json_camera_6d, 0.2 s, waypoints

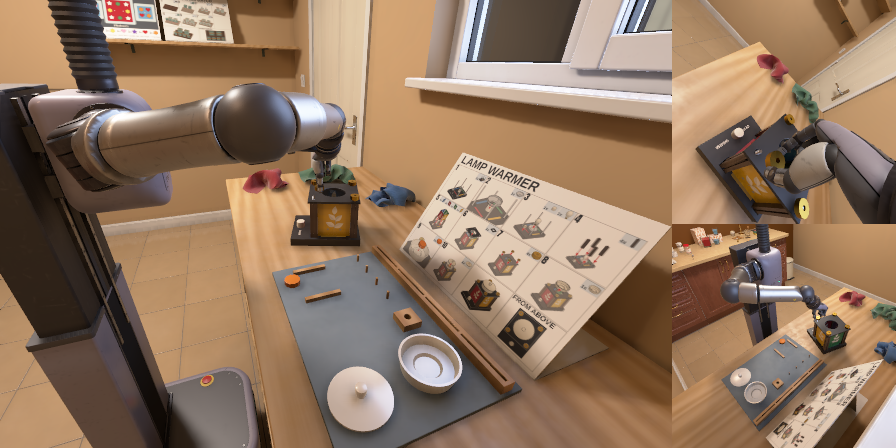R -42 -98 788, -2 89 46, -13 -46 88, 10, tips 13 23 104, 13 54 105, 5 38 53, -8 36 47. Base. Camera 458, 2 -88 -47
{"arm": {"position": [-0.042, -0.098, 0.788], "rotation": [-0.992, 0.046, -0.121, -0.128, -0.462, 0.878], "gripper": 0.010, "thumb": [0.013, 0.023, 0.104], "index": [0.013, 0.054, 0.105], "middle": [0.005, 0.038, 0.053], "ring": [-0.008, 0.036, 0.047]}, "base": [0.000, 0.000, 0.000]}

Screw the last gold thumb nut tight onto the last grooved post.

{"arm": {"position": [-0.061, -0.102, 0.797], "rotation": [-0.994, 0.031, -0.104, -0.106, -0.467, 0.878], "gripper": 0.000, "thumb": [0.014, 0.043, 0.097], "index": [0.016, 0.036, 0.099], "middle": [0.005, 0.038, 0.053], "ring": [-0.008, 0.035, 0.047]}, "base": [0.000, 0.000, 0.000]}
